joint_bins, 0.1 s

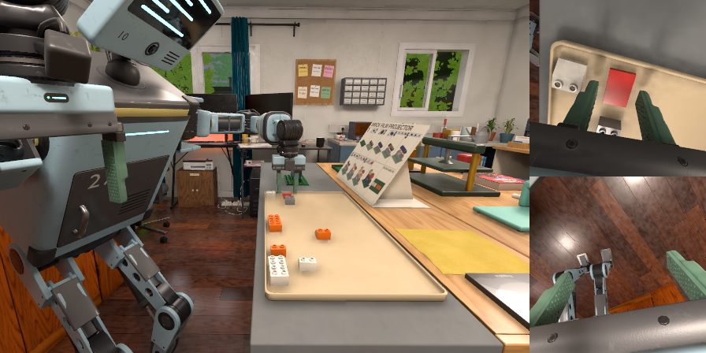R joints 150 65 -94 122 -68 101 -121, 404 -299 1002, -1 0 -100, 0 -100 0, 110. L joints 115 81 -86 122 88 -88 -22, 407 394 835, -1 0 -100, 90 44 -1, 45. Torso joints 331. Base. Camera 689 -438 1097, -39 89 -24, 91 41 1

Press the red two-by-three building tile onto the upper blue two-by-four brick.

128 128 128 128 128 128 128 255 126 128 127 128 126 130 128 105 128 128 128 128
